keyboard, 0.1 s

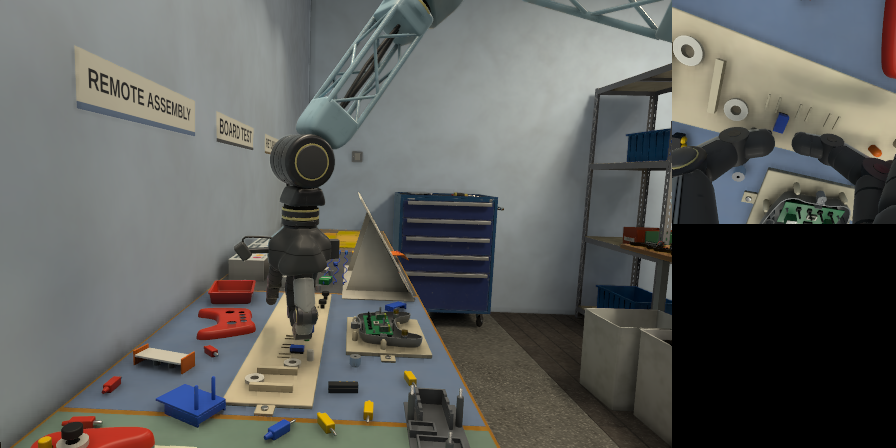R -57 258 706, -1 100 6, -25 -6 97, 16, tips 0 -21 158, 30 124 158, 0 18 159, -30 120 161. Camera 1103, 0 11 99, 100 -3 0

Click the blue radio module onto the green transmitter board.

> f3 e5
